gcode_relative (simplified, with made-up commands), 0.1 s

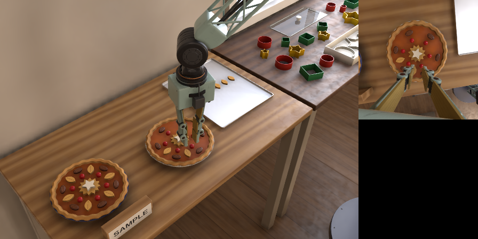R 658 -591 96, 0 -1 -100, -95 31 0, 27. Camera 1292 67 998, -49 -55 -67, -74 67 -1

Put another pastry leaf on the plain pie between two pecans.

G91 G1 X-18.8 Y-12.2 Z2.5 A0.1 B0.1 C1.3 S28.4
